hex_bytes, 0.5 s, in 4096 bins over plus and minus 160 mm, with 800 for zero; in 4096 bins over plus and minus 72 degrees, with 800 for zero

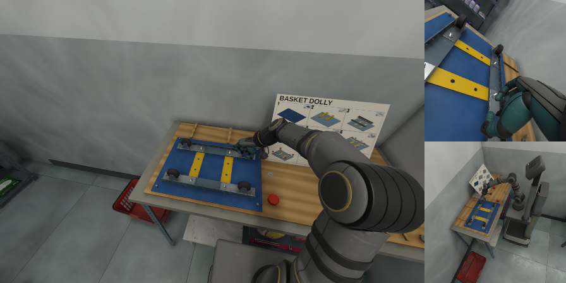R 133 531 446, 1 100 -2, -78 2 63, 15, tips 14 20 90, 14 58 91, 6 37 62. Base. Head 11 45. Camera 1494, 0 71 71, 100 0 0

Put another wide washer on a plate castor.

6152EE9467DF7F2968D05800800800800800800800800800800800800800800
